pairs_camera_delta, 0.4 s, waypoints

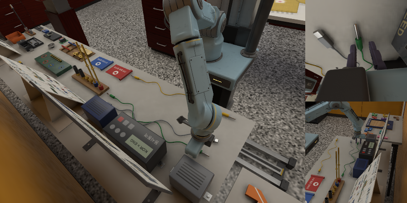R 175 170 661, 12 67 74, -58 65 -49, 28. Base. Camera 1402, -11 -67 -74

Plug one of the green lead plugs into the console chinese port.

position x=+1 y=+6 z=+5 rotation rx=+0.0 ry=-0.2 rz=+0.1 grip=-28 | base forward=+0 left=+0 turn_left=+0.0
